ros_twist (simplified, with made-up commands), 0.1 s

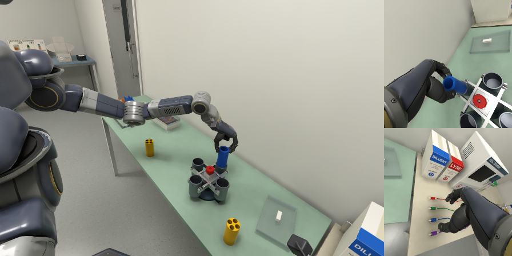R 498 -548 192, 0 0 -100, 94 -34 0, 64, tips 15 7 124, 24 86 126, 6 86 125, -10 40 66, -21 39 59. L 647 -24 195, 0 0 -100, -94 34 0, 36, tips 15 -20 124, 24 -71 125, 6 -71 125, -10 -43 56, -22 -42 51. Base. Camera 212 -481 657, 44 74 -51, 88 -48 5

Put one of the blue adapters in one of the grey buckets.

right_twist: {linear: {x: 0.000, y: 0.000, z: 0.000}, angular: {x: 0.00, y: 0.00, z: 0.00}}
right_gripper: {position: 0.065}
right_thumb: {thumb_x: 0.000, thumb_y: 0.000, thumb_z: 0.000}
right_index: {index_x: 0.000, index_y: 0.000, index_z: 0.000}
right_middle: {middle_x: 0.000, middle_y: 0.000, middle_z: 0.000}
right_ring: {ring_x: 0.000, ring_y: 0.000, ring_z: 0.000}
right_little: {little_x: 0.000, little_y: 0.000, little_z: 0.000}
left_twist: {linear: {x: 0.001, y: 0.000, z: -0.114}, angular: {x: 0.00, y: 0.00, z: 0.00}}
left_gripper: {position: 0.021}
left_thumb: {thumb_x: 0.000, thumb_y: 0.000, thumb_z: 0.000}
left_index: {index_x: 0.000, index_y: 0.000, index_z: 0.000}
left_middle: {middle_x: 0.000, middle_y: 0.000, middle_z: 0.000}
left_ring: {ring_x: 0.000, ring_y: 0.000, ring_z: 0.000}
left_little: {little_x: 0.000, little_y: 0.000, little_z: 0.000}
cmd_vel: {linear: {x: 0.000, y: 0.000}, angular: {z: 0.00}}
